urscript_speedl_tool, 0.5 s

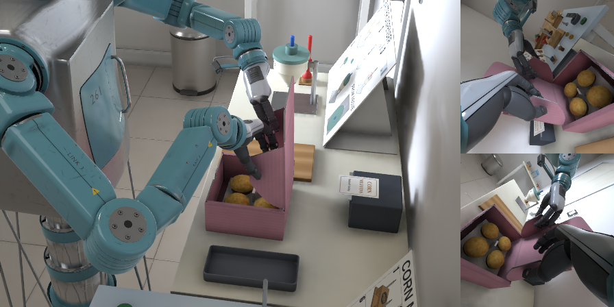R 66 777 1052, 41 91 4, 38 -21 90, 50, tips 15 14 125, 21 79 126, 4 80 125. L 90 777 1188, 37 91 -18, -5 21 98, 8, tips 15 -35 125, 21 -59 125, 4 -58 125. Base. Camera 1785, 0 58 81, 100 0 0

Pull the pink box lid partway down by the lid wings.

speedl(in_tool([-0.001, -0.002, 0.000, 0.00, 0.00, 0.00]), a=5) # right
rq_move(140) # right
set_thumb([-0.002, -0.002, -0.002]) # right
set_index([0.000, -0.013, 0.000]) # right
set_middle([0.002, -0.013, 0.000]) # right
speedl(in_tool([0.000, 0.000, 0.000, 0.00, 0.00, 0.00]), a=5) # left
rq_move(245) # left
set_thumb([0.000, 0.005, 0.000]) # left
set_index([0.000, 0.011, 0.000]) # left
set_middle([0.000, 0.015, 0.001]) # left
set_base([0.000, 0.000, 0.000])
